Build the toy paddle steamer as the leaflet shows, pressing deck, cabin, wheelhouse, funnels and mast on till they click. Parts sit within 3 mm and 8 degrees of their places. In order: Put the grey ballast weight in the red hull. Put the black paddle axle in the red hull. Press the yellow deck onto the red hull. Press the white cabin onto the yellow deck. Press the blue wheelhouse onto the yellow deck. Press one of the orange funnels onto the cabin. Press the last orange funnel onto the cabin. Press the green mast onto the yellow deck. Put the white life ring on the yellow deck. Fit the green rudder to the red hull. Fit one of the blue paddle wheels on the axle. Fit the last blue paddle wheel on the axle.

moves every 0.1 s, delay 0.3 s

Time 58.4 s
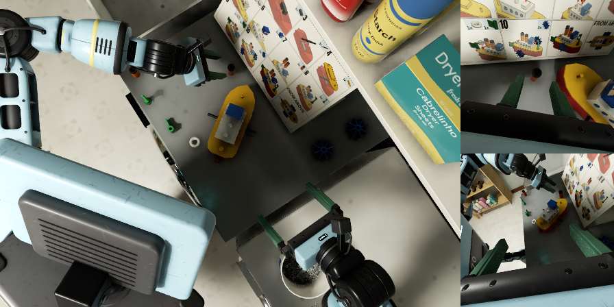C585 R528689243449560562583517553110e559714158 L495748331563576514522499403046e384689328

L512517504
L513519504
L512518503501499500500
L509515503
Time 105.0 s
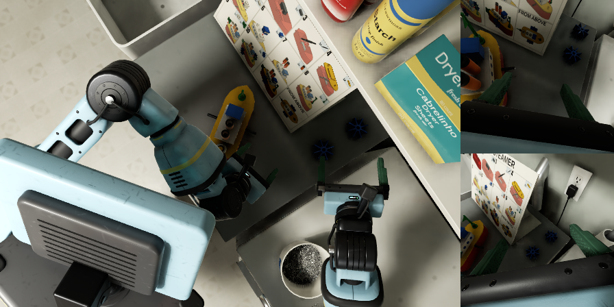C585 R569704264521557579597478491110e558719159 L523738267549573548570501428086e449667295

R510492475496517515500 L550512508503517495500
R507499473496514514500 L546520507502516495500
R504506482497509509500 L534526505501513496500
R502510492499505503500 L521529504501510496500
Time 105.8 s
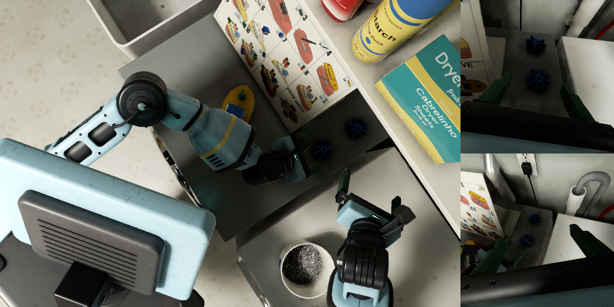C585 R578702250534571562587500451110e559713158 L559750273574562526533500406086e456685295

hold
hold
L505506500
L510511500
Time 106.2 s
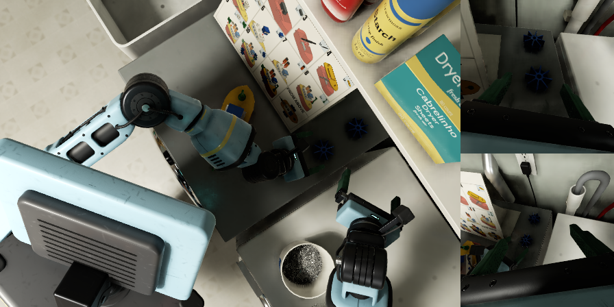C585 R578702250535571562587501451110e559713158 L560754273575561524530500405086e456687295

R500501500 L513516501
L515517502500501500500
L514516503
L511513503
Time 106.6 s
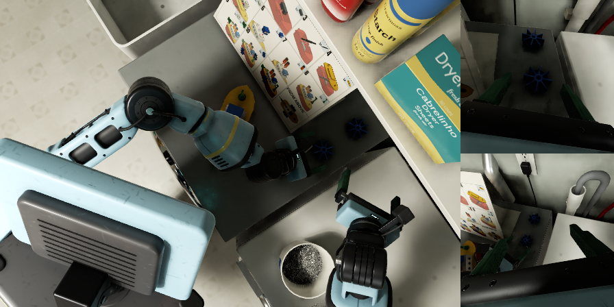C585 R578702250535571562587500451110e559713158 L562757273575562524530500405086e458690294

L508509502
L505506501
L502503501
hold
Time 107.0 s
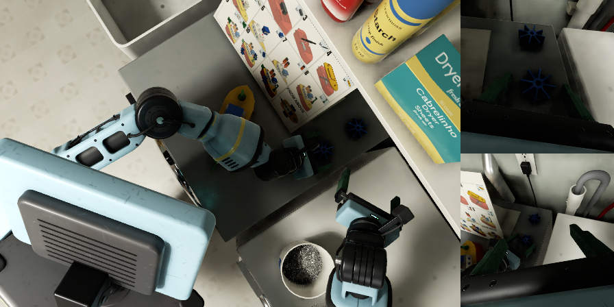C585 R577702250535571562587500451110e559713158 L568763274575562523530500405086e461697290

hold
L500500500500500500462
hold
hold
hold
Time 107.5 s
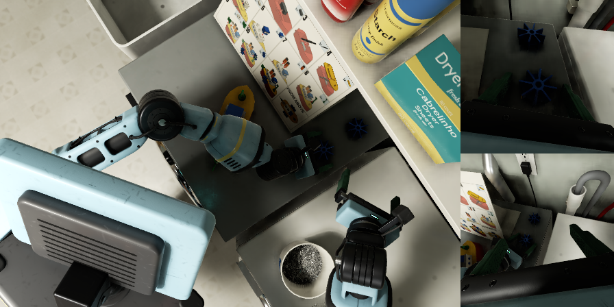C585 R577702250535571562587500451110e559713158 L569764274575562523530500404086e462699289

hold
hold
hold
hold
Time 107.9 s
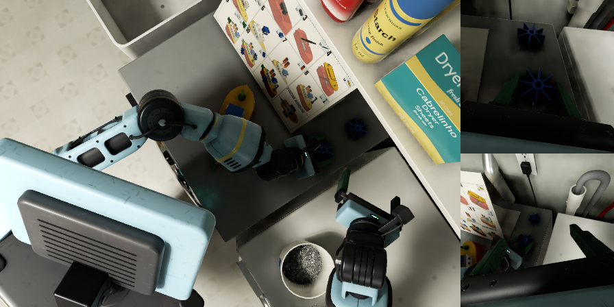C585 R577702250535571562587500451110e559713158 L569764274575562523529500404059e462699289

L501489500
L501477500499499499500e498483501
L500465500494497497500e495479506
L500458499489494494500e491479510
L501452499484491492500e489481512
L501449499482490492500e490482511
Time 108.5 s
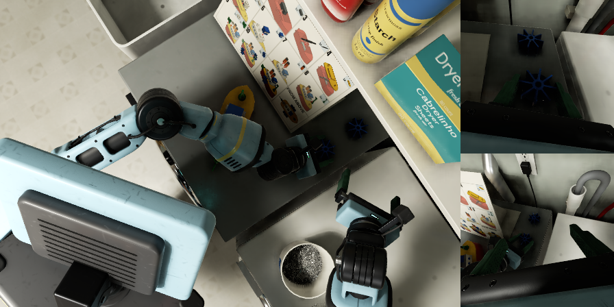C585 R578702250535571562587501451110e559713158 L569760274576561523530499405059e461695289

L500450499480490492500e490486511
L500452499479490492500e488487511
L496456501478490493500e487488512
L490457502478490493500e484488515
